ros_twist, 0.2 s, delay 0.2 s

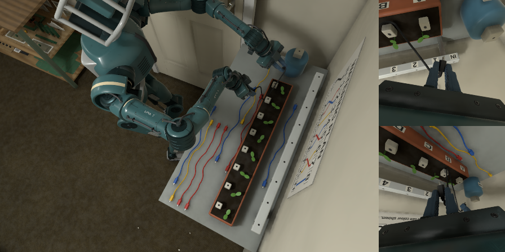R 561 -118 1028, 58 11 -81, -35 93 -13, 14. L 703 3 1020, 65 -19 -73, 60 72 35, 14. Base. Camera 437 -684 2026, -13 38 -92, 99 2 -13

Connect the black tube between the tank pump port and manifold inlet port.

right_twist: {linear: {x: 0.000, y: 0.000, z: 0.000}, angular: {x: 0.00, y: 0.00, z: 0.00}}
right_gripper: {position: 0.000}
left_twist: {linear: {x: -0.002, y: 0.000, z: 0.000}, angular: {x: 0.00, y: 0.00, z: 0.00}}
left_gripper: {position: 0.000}
cmd_vel: {linear: {x: 0.116, y: 0.044}, angular: {z: 0.31}}
